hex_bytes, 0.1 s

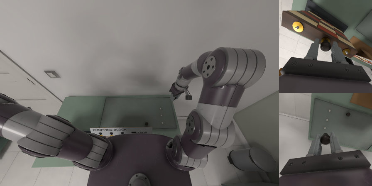R 238 577 373, 0 100 0, -90 0 -44, 28. L -584 644 177, 1 100 -2, 94 0 35, 39. Base. Head 0 54. Camera 947, 0 81 58, 100 0 0

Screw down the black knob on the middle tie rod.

800800800800800800FFF80080080080A80386AFFF800800800800800
